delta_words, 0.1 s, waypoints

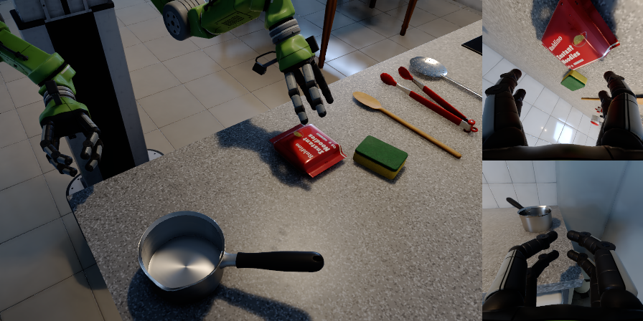R -300 516 500, 43 18 -88, -90 -2 -44, 13, tips 18 -15 146, 18 14 147, -18 15 147, -18 -14 147. L 160 492 636, 43 74 -53, 31 43 85, 126, tips 18 72 147, 18 -72 147, -18 -72 147, -18 72 147. Camera 601, 0 72 70, 100 -1 0

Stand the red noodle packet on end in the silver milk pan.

R right 0 close 1t500500500i500500500m500500500r500499499 L left 30 down 20 away 10 tipaway 13 cw 28 tipright 20 close 1t500499500i500500500m500500500r500500500
